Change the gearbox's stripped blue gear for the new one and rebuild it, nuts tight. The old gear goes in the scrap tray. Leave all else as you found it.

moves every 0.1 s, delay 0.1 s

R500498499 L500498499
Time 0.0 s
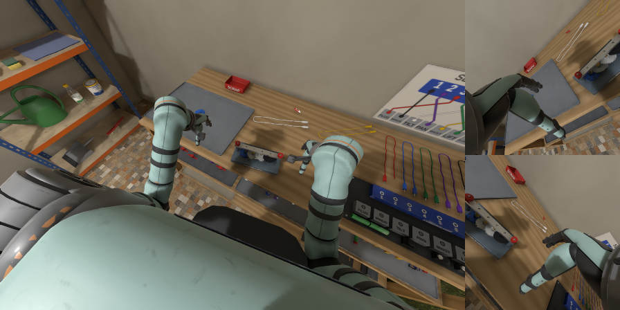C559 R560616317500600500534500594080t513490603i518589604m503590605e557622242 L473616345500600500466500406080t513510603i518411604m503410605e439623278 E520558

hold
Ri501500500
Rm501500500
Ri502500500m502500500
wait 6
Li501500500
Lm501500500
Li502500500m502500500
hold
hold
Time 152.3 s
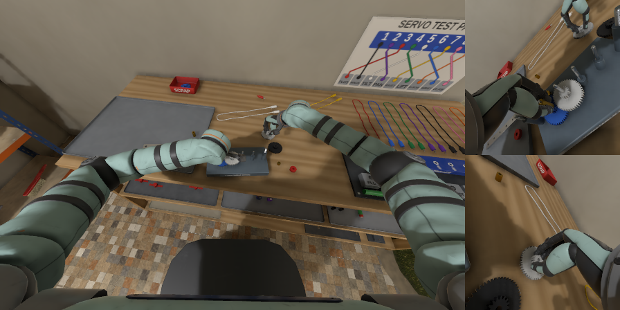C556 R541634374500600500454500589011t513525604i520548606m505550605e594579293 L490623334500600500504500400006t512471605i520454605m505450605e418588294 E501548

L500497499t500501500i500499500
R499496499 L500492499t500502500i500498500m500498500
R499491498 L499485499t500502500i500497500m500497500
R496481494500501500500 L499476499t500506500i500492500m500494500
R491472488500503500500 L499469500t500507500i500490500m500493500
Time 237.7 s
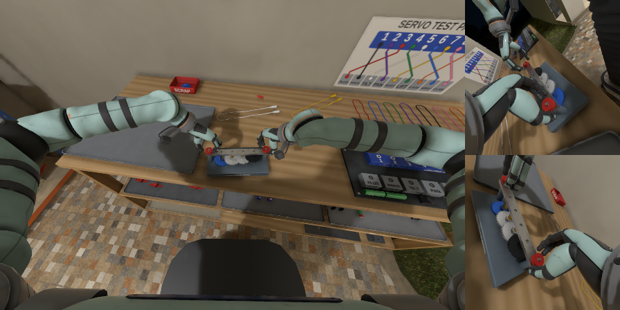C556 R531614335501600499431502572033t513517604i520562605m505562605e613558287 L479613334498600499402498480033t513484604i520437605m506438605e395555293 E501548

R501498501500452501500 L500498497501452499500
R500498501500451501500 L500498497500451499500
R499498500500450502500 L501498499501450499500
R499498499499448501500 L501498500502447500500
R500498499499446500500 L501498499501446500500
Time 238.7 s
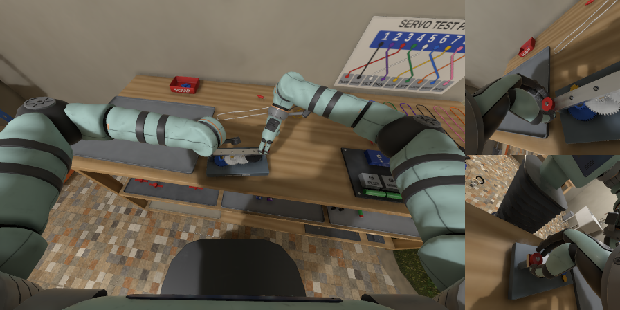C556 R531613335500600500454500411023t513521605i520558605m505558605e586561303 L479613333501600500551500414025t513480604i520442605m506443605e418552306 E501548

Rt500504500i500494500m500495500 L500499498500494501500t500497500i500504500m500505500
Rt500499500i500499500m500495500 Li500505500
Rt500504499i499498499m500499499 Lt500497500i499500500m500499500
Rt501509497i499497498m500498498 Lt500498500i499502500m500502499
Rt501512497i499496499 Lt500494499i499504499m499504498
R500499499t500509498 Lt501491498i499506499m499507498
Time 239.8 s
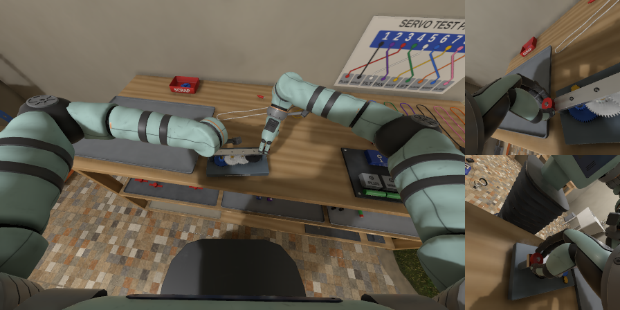C556 R531614335501600500430501428020t512523604i520554605m505555605e595562299 L479614333500600499525499403019t513477604i520445605m505446605e409557301 E501548

R500499499500554501500t502510498i499495499 L500499498500554499500
R500499499501554501500 L500499498500554499500
R500499499501553501500t502511497 L499499497500554499500e476489484
R500499499501551501500i499495498 L499499498500552499500
R500499498500549500500 L499499498500550498500
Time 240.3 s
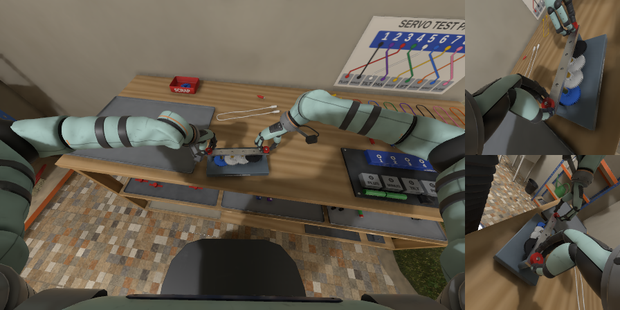C556 R531614335501600499402502522019t511523604i520554606m505555605e611557288 L479614333498600499430498428018t514476604i520445605m505445605e394554292 E501548

R500499498500548501500 L499499499500549498500t498493498
R500498498501549501500t505509498 L500499499500549499500
R500498499501552500500 L500498498500551499500
R500498501501554500500t508509498m499493498 L500498498499554499500t495493498
R501498501501554500500 L500498499499555500500
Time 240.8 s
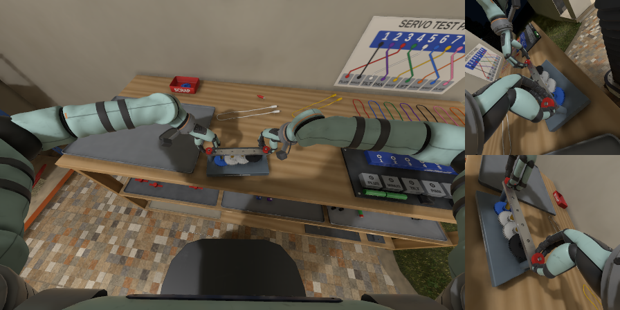C556 R531614335500600498461501592019t511524604i520554605m505557606e609558291 L479614333500600500401500515018t515476604i520445605m504445606e401558297 E501548

R501498500501554499500 L500498498500554500500
R500498499500554499500e458495528 L501498499500554500500t494492498i500505499
R499498499500549499500 L501498500500549500500
R500498499501529499500t502509498 L501498500500529501500
R501498499500510499500
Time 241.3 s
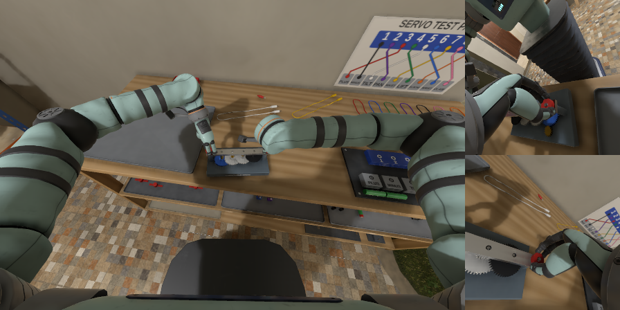C556 R531614335499600500551501586019t513523604i520554605m505556605e591556302 L479613333501600499455501589018t515477604i520447605m505446605e420559305 E501548

hold
hold
R500498498t502507498i499497499m500497498 L500497499500501500500t497493498i499503499m501504498
R500497498t501502500i500499500m500499500 Lt499498500i500501500m500501500
Rt500499500i500501500m500501500 Lt500501500i500499500m500499500
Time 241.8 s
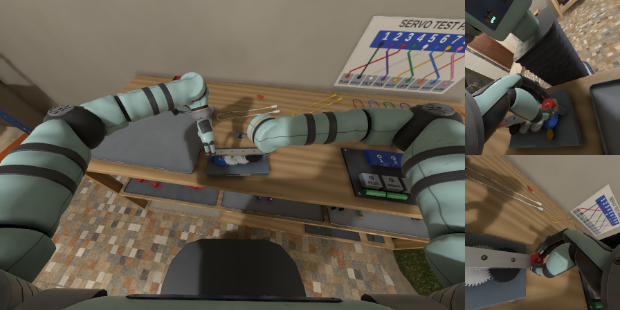C556 R531613335499600500555500584019t513523604i520554605m505555605e590555302 L479613333500600499458501591019t513478604i520446605m505446605e421559306 E501548

R500497498500496500500t500498500i500501500m500501500 L500497498501496500500t500502500i500499500m500499500
R500498498500477500500t500498500i500502500m500502500 L500497498501477500500t500502500i500498500m500498500
R500498499500457500500t500497500i500502500m500502500 L499498499500457500500t500502500i500497500m500497500e467501487
R500498499500448500500t500496500i500505500m500505500 L500499499500448500500t500505500i500493500m500493500
R501499499500446500500i500505500 L500499498500446500500t500504500
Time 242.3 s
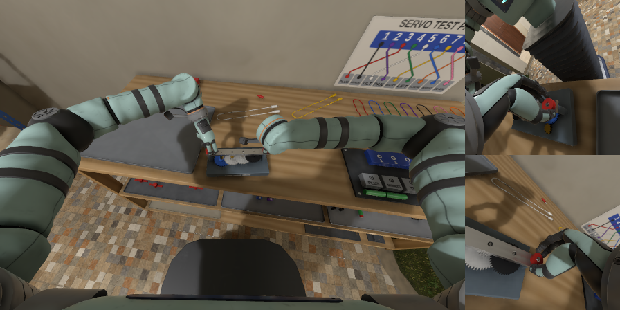C556 R531613335500600499514501599025t513520604i521557605m505558606e603560295 L479613333499600500423499564025t513481605i521443606m505443606e408559301 E501548

R501499498500445501500 L499499499500445499500t500502500
R500499499500445501500t500504500i499497500m501496500 L499499500501446499500t500495500i499505500m500505500
R500498500500449502500t500506500 L499499499501449499500t500493500
R501498500500452502500i500495500m501495500 L500498498501452499500
R500499501501467502500t500505500i500495500m500494500e500493501 L501498498500467498500t500495500i500502500m500506500e496488498
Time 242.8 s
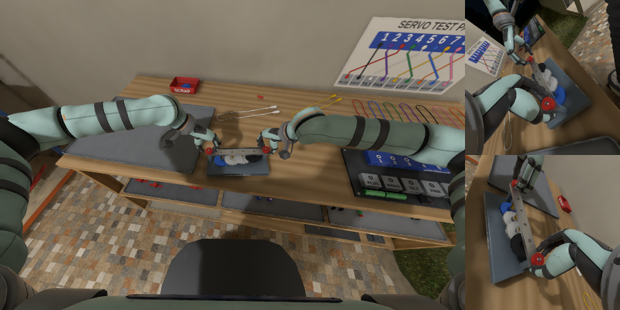C556 R531614335502600499424502565024t513521604i520558605m505558606e613556287 L479614333498600500405498469024t513479605i520442606m505442606e395552293 E501548

R500500501501487502500t500504500i500495500m500499499 L501500499500487498500t500496500m500501500
Rt500499500i500495500 L500501499t500498499i500503499m500502499
R500500499t500506498i500498499m500496498 Lt501488496i499507498m500505497
Rt501515495i499494497m499491497 L500500499t502480493i499511497m500510496
Rt502518494i499493497m499491497 Lt503476491i498512496m500512495
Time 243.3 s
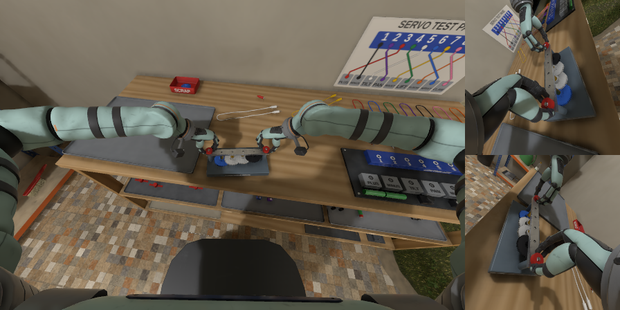C556 R531614335500600500412500548020t513522604i520554605m506556605e613555287 L479614333500600500413500451019t512476604i520445605m505444605e394551293 E501548

Lt503480493i499510497m500510496
Lt502484495i499508498m500507497
Rt501516495
R499499499499514500500 L500500499500514501500
R499499499499534499500 L499500499500533501500t502482494m500508497e505514503
R499499500501535500500t503517495i498493498m500492497 L500499498500535499500t501483494
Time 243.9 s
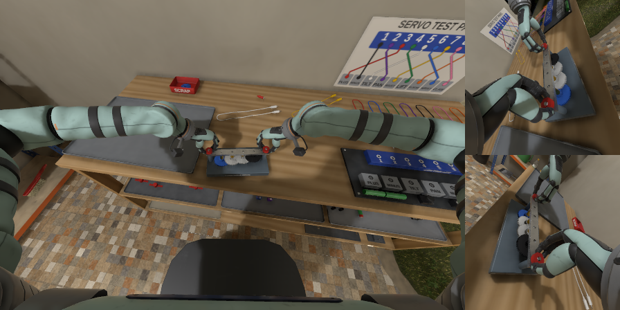C556 R531614335500600498421501561018t511524604i521554605m505555605e612555288 L479614334499600500406499465018t514476604i521445605m505445605e395553293 E501548

R499498500501519501500t505519494i498492498m500489497 L500499498500520499500t499482494i498511497m500509497
Rt508522493i497491498m500488496 Lt498480493i498511496m500510496
R500499499500501500500t509523492i498490497 Lt497482494i498510497m500509497
Lt497480492i498510496m500510496
R499499499 Lt497479492i498510496
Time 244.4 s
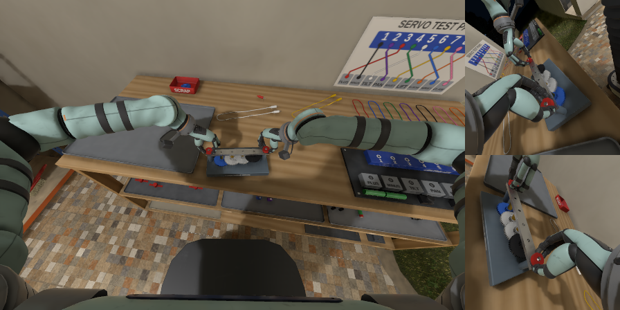C556 R531614335500600499438500579017t509524604i521553605m505554605e612556288 L479614333500600500401500490016t517475604i520446605m505445605e396555294 E501548

hold
Rt508519494i498492497m500491496 Lt497483494i498509497m500508497
R499498499t503507498i499497499m500496499 L500498499t499493498i499503499m500503499
Rt500499500i500501500m500501500 Lt500501500i500499500m500499500
Rt500499500i500501500 L500498499t500501500
R500497499t501499500i500502500m500502500 L500497499t500502500i500499500m500498500
R500493499t501499500i500503500m500502500 L500494499t499502500i500498500m500498500
R500487498t501496500i500505500m500505500 L499489499t499505500i500494500m500495500
R504478496500502500500t503493500i500507500m500507500 L498482497500497499500t497507500i500492500m500494500
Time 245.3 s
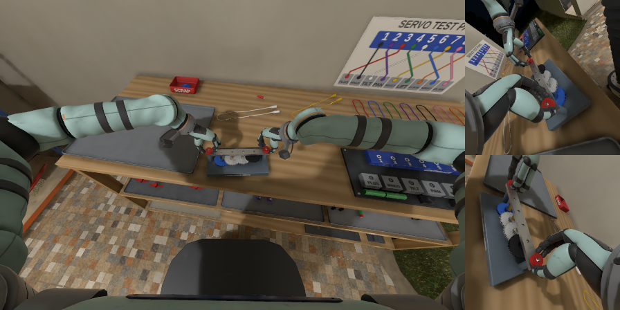C556 R531612335500600499439500579023t508521604i521556605m506557605e612554288 L479613333500600500401500490023t517478604i520443605m505442605e396554294 E501548

R510471492500504500500t503494500 L495476495500492499500i500494500
R520470484500509500500t503497500i499504500 L487474490500482500500t497504500
R530472477500513500500 L479475485500471501500
R536473474500515500500 L473477481500463500500
R536475474500515499500t501500501 L470478479500458500500
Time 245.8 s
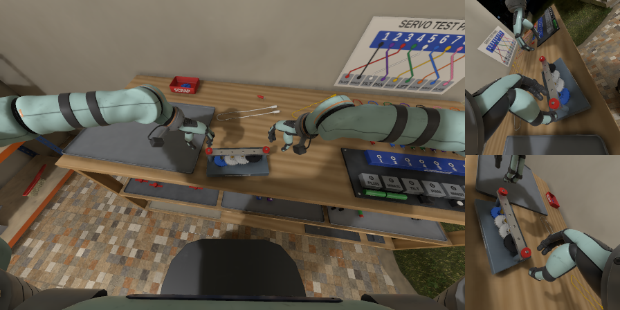C556 R542598328499600500452500588036t512515604i520563605m506564605e623542275 L472600328500600500410500456035t514485604i520436605m505437605e385541283 E501548

R529480479499512499500 L470480479499457500500
R520487486499508500500t501500500 L472481482499460500500
R510494493499504500500 L478485487500469500500
R503497498 L486491491500479500500t499500500
L493495496499489500500
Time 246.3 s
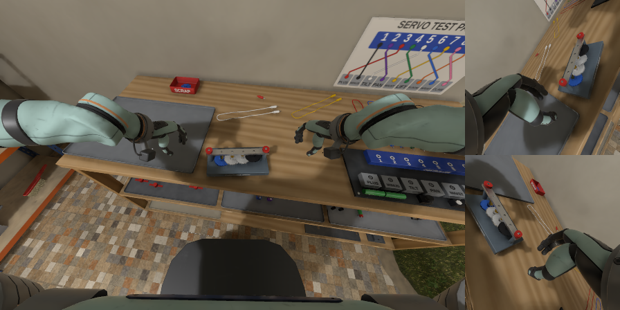C556 R553591320499600500466500594036t513515604i520563605m506564605e628535266 L457591320501600501459501409035t513485604i520436605m505437605e378533273 E501548

R500499500 L498498498
L500499499500500501500
hold
hold
hold
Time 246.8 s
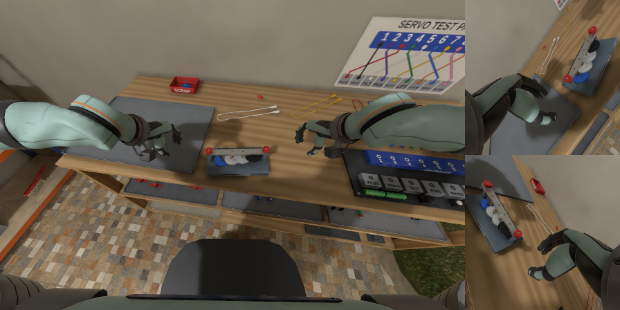C556 R553591320500600499466501594036t513515604i520563605m506564605e628535266 L456591319500600500464500407036t513485604i520436605m505437605e379532272 E501548

hold
hold
hold
hold
hold
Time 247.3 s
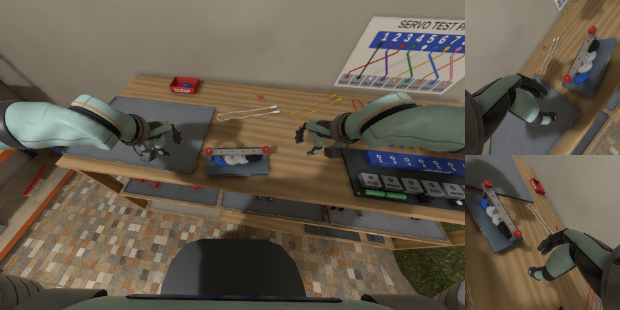C556 R553591320500600499466501594036t513515604i520563605m506564605e628535266 L456591319500600500464500407036t513485604i520436605m505437605e379532272 E501548

hold
hold
hold
hold
hold
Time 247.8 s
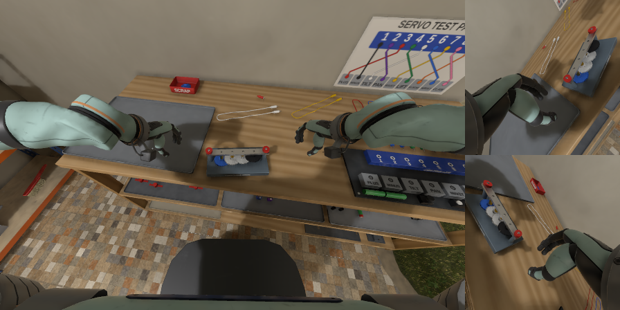C556 R553591320500600499466501594036t513515604i520563605m506564605e628535266 L456591319500600500464500407036t513485604i520436605m505437605e379532272 E501548

done
